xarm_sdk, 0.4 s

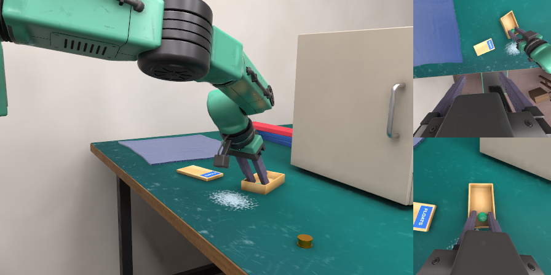R 629 -23 20, 53 20 -82, 36 -93 0, 27. L 503 152 285, 0 0 -100, 0 -100 0, 80. Camera 109 -698 296, 48 85 -20, 87 -49 1
right.set_servo_cartesian([629.5, -23.0, 19.6, -179.9, -34.6, 20.8])
right.set_gripper_position(285)
left.set_servo_cartesian([503.4, 152.2, 284.8, 180.0, 0.1, 0.0])
left.set_gripper_position(850)

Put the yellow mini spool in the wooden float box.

right.set_servo_cartesian([626.6, -29.4, 44.9, -180.0, -34.7, 20.7])
left.set_servo_cartesian([503.5, 152.2, 284.7, 180.0, 0.1, 0.0])
